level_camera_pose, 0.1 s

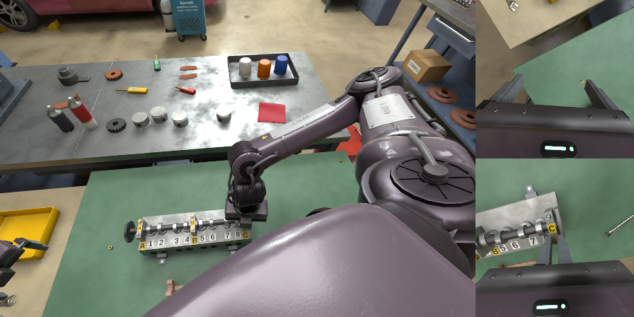R 24 652 231, 0 100 0, 100 0 -5, 9. L -539 606 92, -10 99 14, 42 -9 91, 110. Base. Head -36 54. Camera 792, 0 81 59, 100 0 0
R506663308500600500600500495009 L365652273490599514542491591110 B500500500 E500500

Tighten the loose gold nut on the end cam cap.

R506663308500600500588500452000
